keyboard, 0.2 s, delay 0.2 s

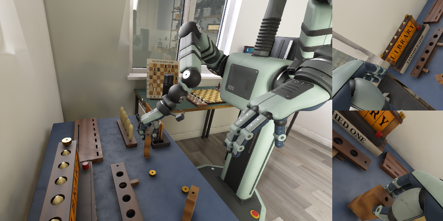R -33 364 547, -1 100 0, -99 -1 -14, 18, tips 13 25 105, 17 56 106, 3 55 106, -8 33 56. L 170 154 239, -1 100 0, 98 1 17, 81, tips 13 10 103, 18 -89 104, 3 -89 105, -11 -90 102. Base. Camera 463, 4 41 91, 99 -10 0

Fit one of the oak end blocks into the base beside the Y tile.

R> x15
